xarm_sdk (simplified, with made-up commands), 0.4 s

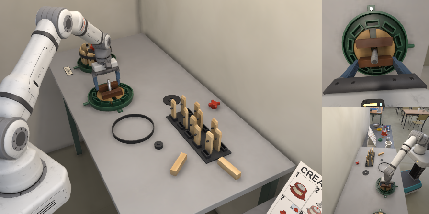R 672 269 64, 0 -1 -100, -91 41 0, 96. Base. Camera -175 -759 896, 62 51 -60, 62 -78 -2
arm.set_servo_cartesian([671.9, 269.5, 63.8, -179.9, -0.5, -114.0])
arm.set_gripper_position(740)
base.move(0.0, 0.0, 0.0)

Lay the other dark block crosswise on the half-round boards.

arm.set_servo_cartesian([671.6, 269.7, 54.8, -179.8, -0.5, -114.0])
arm.set_gripper_position(850)
base.move(-0.1, 0.0, 0.0)
